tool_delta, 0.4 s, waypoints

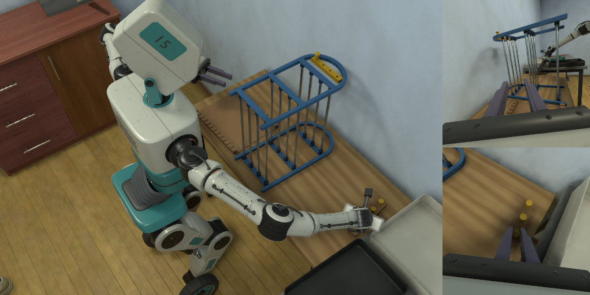R 412 1421 796, 30 82 48, 85 0 -53, 19. L -75 1266 1384, 85 0 -53, -53 0 -85, 40. Base. Camera 2189, -6 78 63, 100 8 0

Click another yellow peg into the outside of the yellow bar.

R505500493500500500482 L500500500 B500500500
